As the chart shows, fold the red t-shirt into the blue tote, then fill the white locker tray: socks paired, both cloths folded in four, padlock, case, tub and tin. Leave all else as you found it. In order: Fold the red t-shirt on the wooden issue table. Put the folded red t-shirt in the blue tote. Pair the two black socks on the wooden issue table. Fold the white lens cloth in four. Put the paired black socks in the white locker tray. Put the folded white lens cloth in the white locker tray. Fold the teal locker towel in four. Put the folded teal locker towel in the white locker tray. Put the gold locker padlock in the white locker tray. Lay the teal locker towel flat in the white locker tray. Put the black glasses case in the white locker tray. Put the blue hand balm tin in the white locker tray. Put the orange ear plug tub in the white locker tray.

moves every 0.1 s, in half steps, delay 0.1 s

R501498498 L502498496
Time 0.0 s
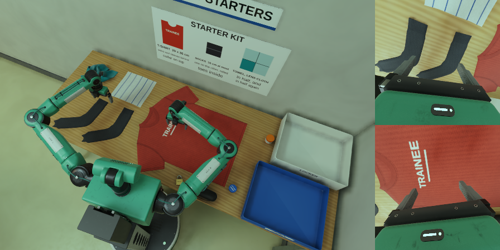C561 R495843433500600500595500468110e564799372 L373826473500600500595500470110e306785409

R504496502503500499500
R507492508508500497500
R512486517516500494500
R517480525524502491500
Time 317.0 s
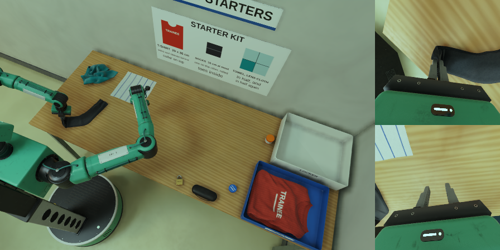C561 R437837456500600500592500460040e458775366 L298859455465594495593535513004e232773474

L522508501496500531500
L522508504496500531500
L521512503496500531500
L522516501495500531500
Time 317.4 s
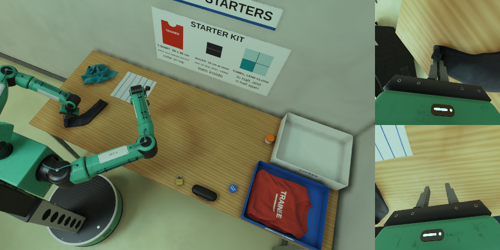C561 R437837456500600500592500460040e458774366 L303860456444583492582556512004e251775475

L520518500496500527500
L517520501497500525500
L513518501498502519500e561516488
L508514502499502513500e549506490
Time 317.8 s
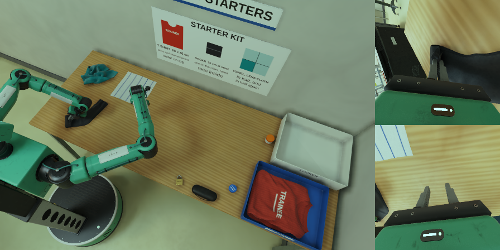C561 R437837456500600500592500460040e458774366 L308864457428569490568572510004e266781474

L503506499499500506500e529500494
Le512504497
hold
hold
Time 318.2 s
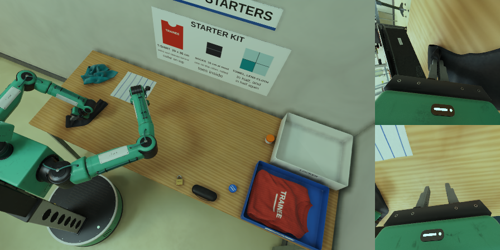C561 R437837456500600500592500460040e458775366 L309866457424564489564577509004e272781472

hold
hold
L496498500
hold
hold
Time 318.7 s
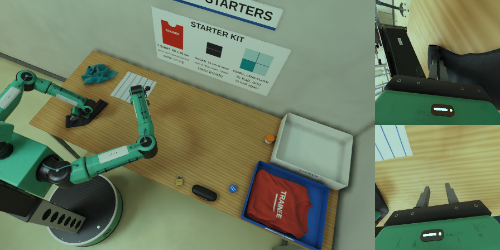C561 R437837456500600500592500460040e458774366 L309866457424564489564576509004e272781472

hold
hold
hold
L496498498502500501514
hold
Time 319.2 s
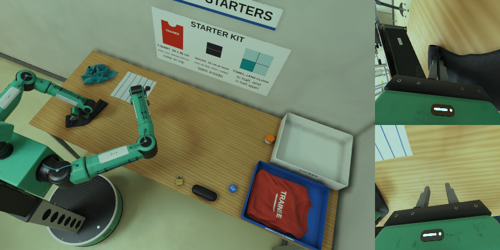C561 R437837456500600500592500460040e458774366 L309866457424564489564576509005e272781472

hold
L498500499
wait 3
L506494501
L514490502499500497500
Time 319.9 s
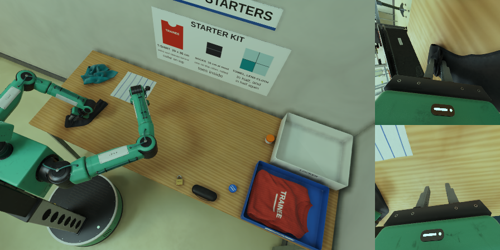C561 R437837456500600500592500460040e458774366 L309866457424564490563577509018e272781472

L525482503501500494500
L527478504501500487504
L519476502503500479500
L504476500504500473504
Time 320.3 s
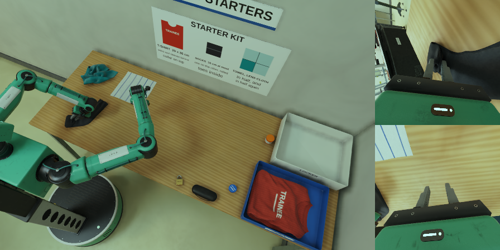C561 R437837456500600500592500460040e458774366 L314863458427567490567574509022e273779472

L495476497505500469500
L492476498504500467503
L490478498504500467500
L488478497504500467505e424476507
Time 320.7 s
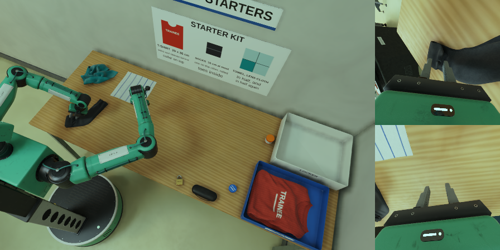C561 R437837456500600500592500460040e458774366 L314858458443582492581558511029e262773474

L484486497505500465500e421478503
L480494495505498465505
L476502495504500467500
L474502494503500466504
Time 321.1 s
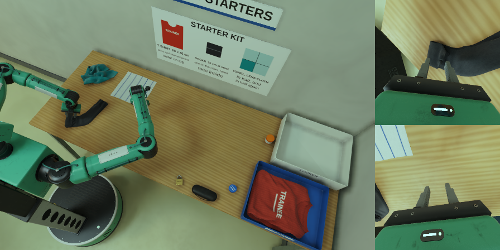C561 R437837456500600500592500460040e458774366 L312856457465593496592536513039e246769475

L471504495503500466500
L471504495504500467505
L474504494504500467500
L477504493504500467500
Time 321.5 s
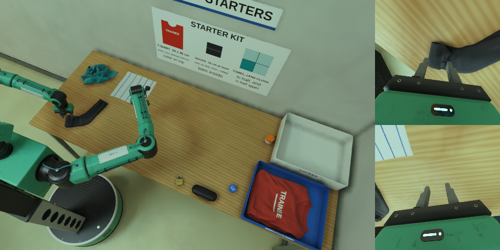C561 R437837456500600500592500460040e458774366 L306856457488599498598512513048e226771473

L480502495504500473500
L484500497504500482500
L492500498502500492500
L498500499499500497503
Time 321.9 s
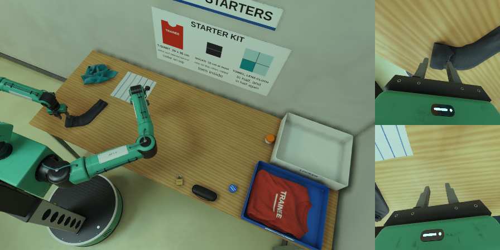C561 R436837456500600500592500460040e458774366 L302857456507600501599492513048e210773468

hold
hold
hold
hold
L499506497
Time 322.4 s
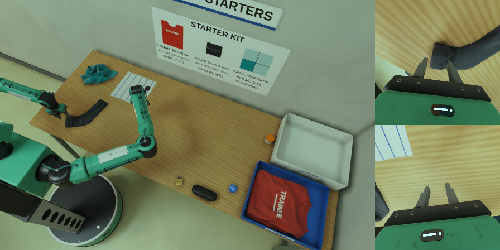C561 R437837456500600500592500460040e458774366 L302857456509600501599491513051e209774467

L499514497501498498500
L496528498502498496500
L495536497501500494500e495516497
L496536498
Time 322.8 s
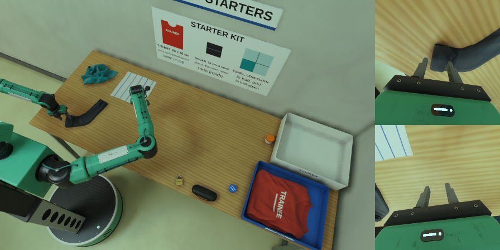C561 R437837456500600500592500460040e458774366 L302862456510599501598490514051e209776467

L498532499502500496500
L499528497
L499522497
L499514497
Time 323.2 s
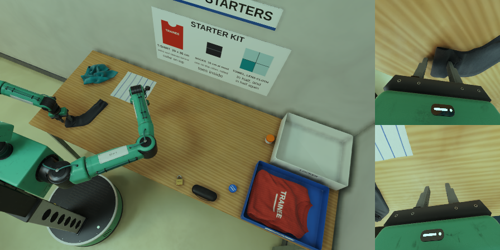C561 R437837456500600500592500460040e458775366 L301868456512599502598488514051e209779467

L498510499
hold
hold
hold
hold
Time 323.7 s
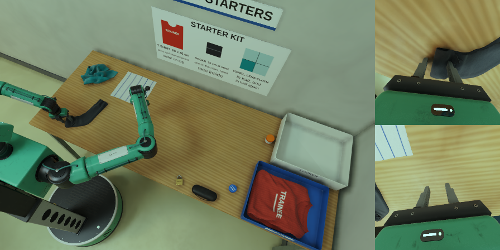C561 R437837456500600500592500460040e458775366 L301870456513599502598487514051e209780467

L503504499501500498490
L509504500501500494481
L509504500501500494500
L507504499501500494490
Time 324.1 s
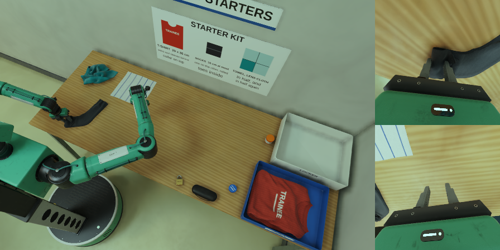C561 R437837456500600500592500460040e458775366 L303870456516599502598484514032e208781467

L509502500502500490500
L509504500501500487490
L511502501500500485490
L509502500501500483494
